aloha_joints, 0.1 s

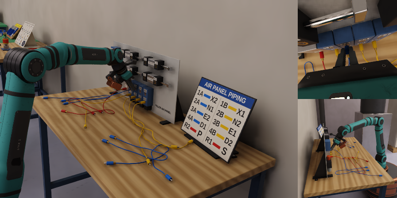R joints -38 12 88 -17 51 -147, 744 465 127, 53 12 -84, 21 -98 -1, 12. Base. Camera 192 -1059 617, 38 87 -32, 92 -38 5
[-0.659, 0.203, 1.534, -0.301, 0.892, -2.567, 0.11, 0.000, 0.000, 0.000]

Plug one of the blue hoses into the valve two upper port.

[-0.656, 0.213, 1.527, -0.309, 0.877, -2.565, 0.00, 0.000, 0.000, -0.001]
